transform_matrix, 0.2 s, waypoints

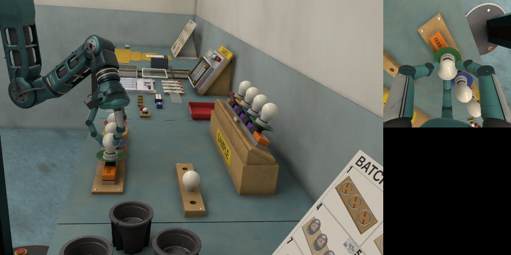R 367 -98 915, 0 -1 -100, -64 77 -1, 37, tips 0 -27 151, 24 14 151, -23 13 151. Base. Camera 612 -1066 1318, -2 94 -34, 100 5 7
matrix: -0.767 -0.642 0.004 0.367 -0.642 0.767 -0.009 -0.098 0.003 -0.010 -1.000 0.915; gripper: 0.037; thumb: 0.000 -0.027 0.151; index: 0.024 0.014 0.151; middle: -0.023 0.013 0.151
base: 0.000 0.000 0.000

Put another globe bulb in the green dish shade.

matrix: -0.767 -0.642 -0.001 0.366 -0.642 0.767 -0.008 -0.098 0.006 -0.005 -1.000 0.912; gripper: 0.039; thumb: 0.000 -0.028 0.151; index: 0.025 0.015 0.151
